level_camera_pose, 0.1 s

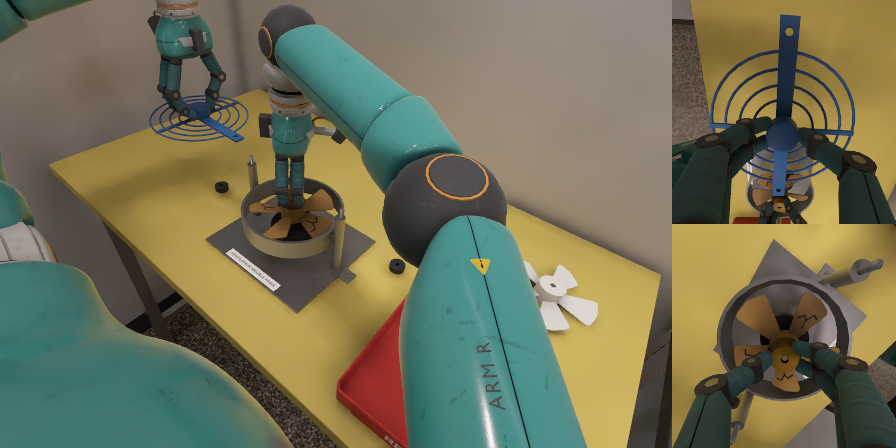R -45 376 477, 1 100 0, -4 0 -100, 20, tips 0 -20 145, 12 17 146, -12 19 146. L -225 306 622, 1 100 0, 64 -1 77, 26, tips 0 22 145, 12 -21 146, -12 -22 146. Base. Camera 488, 4 68 73, 100 -7 0
R489594369501600500496500400020t500500500i500500500m500500500 L444576405501600500564499577026t500500500i500500500m500500500 B500500500

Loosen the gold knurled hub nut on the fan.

R488594369500600500514500401006t500521491i500486495m500483494 L444576405501600500564499577011t500481493i500515495m500515495
